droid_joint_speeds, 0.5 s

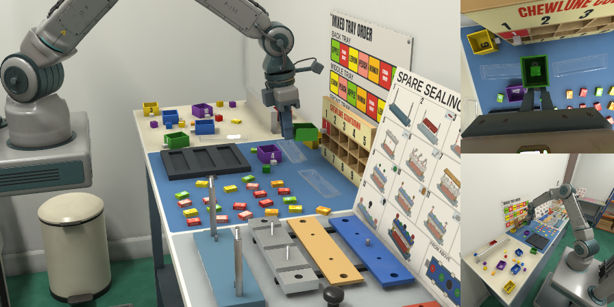R joints 34 42 23 89 -19 46 -3, 627 -178 89, 12 0 -99, -2 -100 0, 13. Torso joints 505. Base. Camera 206 -1472 558, 20 91 -36, 97 -22 -3

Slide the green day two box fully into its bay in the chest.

[0.00, 0.18, 0.00, -0.31, -0.01, 0.14, -0.14, 0.94, 0.000, 0.000, 0.000, 0.000]
